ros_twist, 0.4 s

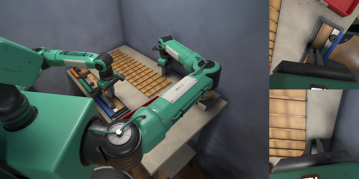R 724 -326 13, -1 0 -100, 91 -42 -1, 17. L 439 -60 60, 0 1 -100, -91 42 1, 9. Base. Camera -114 -359 652, 70 21 -68, 21 -97 -9

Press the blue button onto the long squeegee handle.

right_twist: {linear: {x: -0.001, y: 0.000, z: 0.001}, angular: {x: 0.00, y: 0.00, z: 0.00}}
right_gripper: {position: 0.009}
left_twist: {linear: {x: -0.001, y: 0.000, z: 0.003}, angular: {x: 0.01, y: 0.00, z: 0.00}}
left_gripper: {position: 0.025}
cmd_vel: {linear: {x: 0.000, y: 0.000}, angular: {z: 0.000}}
